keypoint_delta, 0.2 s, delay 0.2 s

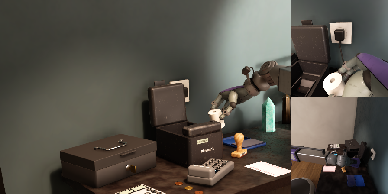R 229 366 1626, -58 75 -32, -50 -1 87, 37, tips 15 20 122, 24 72 123, 6 71 123, -8 29 65, -17 31 57. Camera 492, -1 18 98, 100 5 0

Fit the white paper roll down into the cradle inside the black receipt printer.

R454444471544541547558540521t504535487i498481496m500483494r500500498l501500501
